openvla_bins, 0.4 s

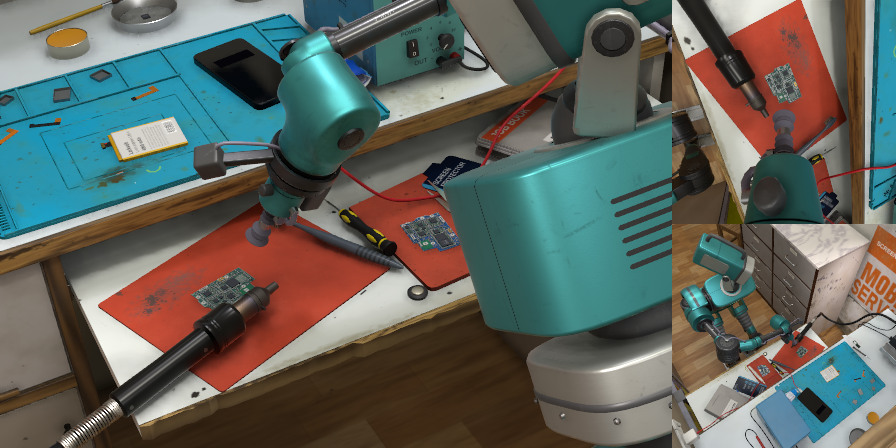R -79 13 1119, -42 62 67, -47 -77 42, 40. Camera 772, -7 -79 -61

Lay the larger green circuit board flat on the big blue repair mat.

122 132 134 125 135 120 255
